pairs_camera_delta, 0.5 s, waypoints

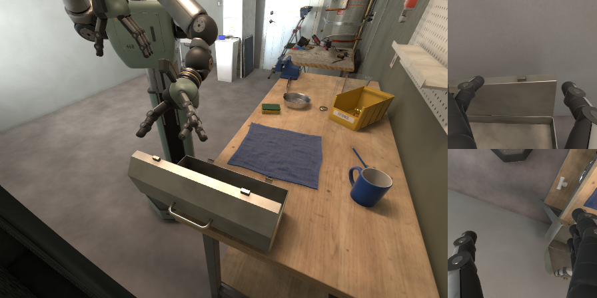R -305 -299 616, 1 78 62, 100 0 -2, 126, tips 0 -75 145, 23 74 147, 0 74 147, -23 74 147. L -137 -38 452, -30 85 -43, -87 -6 49, 109, tips 0 66 145, 23 -100 132, 0 -61 147, -23 -96 135. Camera 527, -1 -78 -62

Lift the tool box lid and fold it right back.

R: position x=+1 y=+1 z=+0 | L: position x=+33 y=-14 z=-14 rotation rx=+0.0 ry=+0.0 rz=+0.1 grip=+1 thumb thumb_x=+0 thumb_y=-1 thumb_z=+0 index index_x=+0 index_y=-3 index_z=-2 middle middle_x=+0 middle_y=-2 middle_z=+0 ring ring_x=+0 ring_y=-7 ring_z=-6
